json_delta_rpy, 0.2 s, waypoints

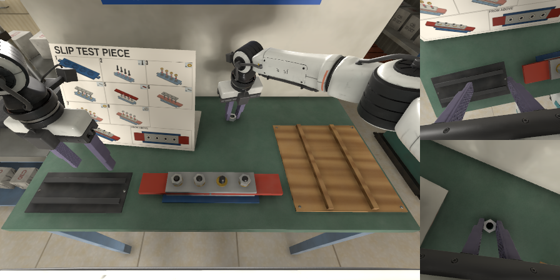R 636 -85 817, 19 5 -98, 23 -97 0, 28. L 375 292 914, 0 0 -100, -8 -100 0, 80. Base. Head 0 53. Camera 145 0 1309, 61 0 -80, 0 -100 0

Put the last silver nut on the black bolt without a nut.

{"right": {"position": {"x": -0.1, "y": 0.0, "z": 0.5}, "rotation": {"roll": 0.0, "pitch": -0.1, "yaw": 0.1}, "grip": 0.00}, "left": {"position": {"x": -0.1, "y": 0.0, "z": 0.0}}}
